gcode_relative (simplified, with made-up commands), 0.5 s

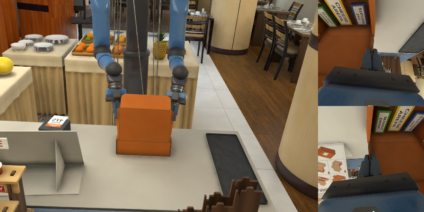R 554 -129 960, 60 7 -80, -13 99 -1, 7. L 583 129 962, 57 -20 -80, 35 94 2, 7. Base. Camera 1836 -146 1643, -89 15 -44, 13 99 6

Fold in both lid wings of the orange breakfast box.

T1 G91 G1 X-24.3 Y16.5 Z-19.2 A4.1 B-15.5 C-17.9 S0.0
T2 G91 G1 X-27.4 Y-11.3 Z-19.4 A-7.3 B-14.7 C18.1 S0.0
